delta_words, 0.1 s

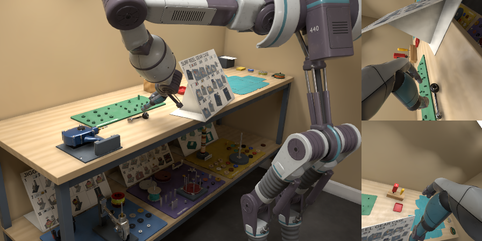R 165 17 1770, 0 100 0, -44 0 90, 119, tips 21 -14 152, 30 130 154, 6 130 155. L -133 512 1470, -69 68 25, -30 5 -95, 29, tips 21 -24 153, 22 -92 155, 9 -54 93. Base. Camera 584, 1 37 93, 100 -3 0

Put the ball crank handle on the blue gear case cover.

R right 0t500500500 L right 4 down 15 away 3 cw 1 tipleft 1 close 1t500500500i500500500m500500500 B500500500
